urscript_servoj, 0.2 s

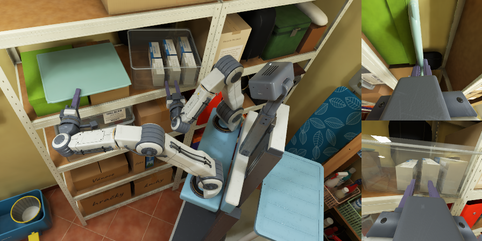R joints -54 15 132 -70 102 149, 584 -146 1460, 51 -86 0, -86 -51 0, 33. L joints 20 42 68 91 87 -20, 876 141 1530, 39 -92 -1, 0 -1 100, 7. Torso joints 976. Camera 337 714 2330, 12 -61 -79, -93 -34 12
servoj([-0.9433, 0.2553, 2.3085, -1.2233, 1.7882, 2.5985]) # right
rq_move(150) # right
servoj([0.3444, 0.7311, 1.1822, 1.5824, 1.5160, -0.3415]) # left
rq_move(234) # left
set_torso([0.976])

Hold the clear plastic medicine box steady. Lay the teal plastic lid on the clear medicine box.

servoj([-0.9435, 0.2542, 2.3101, -1.2240, 1.7873, 2.5997]) # right
servoj([0.3363, 0.6723, 1.1220, 1.5877, 1.5183, -0.2232]) # left
rq_move(255) # left
